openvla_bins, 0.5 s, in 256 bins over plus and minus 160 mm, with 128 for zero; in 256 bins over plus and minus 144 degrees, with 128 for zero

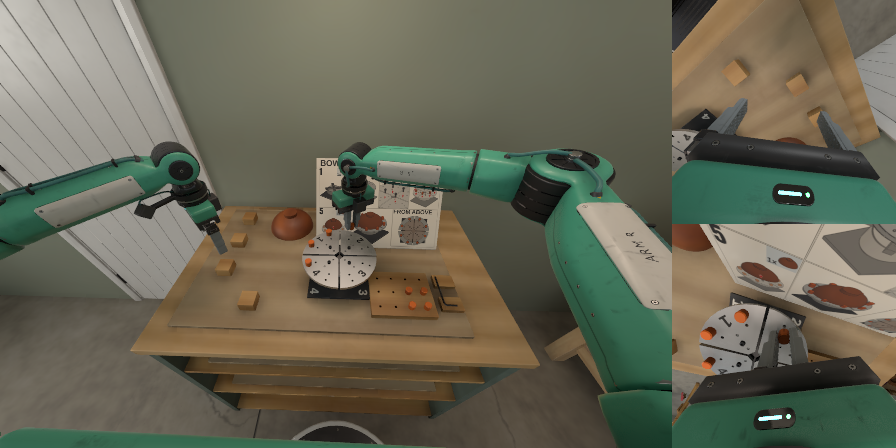R 47 0 686, -1 74 67, 89 -29 34, 17. L -323 34 589, 0 75 66, -69 -48 54, 104. Base. Camera 604, 0 -75 -67

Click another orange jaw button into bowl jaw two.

129 136 134 128 128 128 0 128 128 128 128 128 128 242 128 128 128
